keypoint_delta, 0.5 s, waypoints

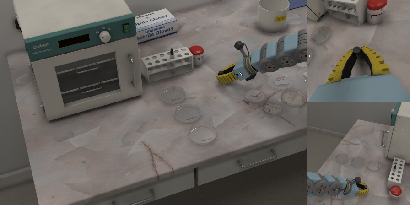R 182 1112 1419, -71 61 36, 45 0 89, 14. Base. Camera 1135, -4 65 76, 100 7 0

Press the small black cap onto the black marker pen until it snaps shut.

R425383492520499543526499528 B500500500
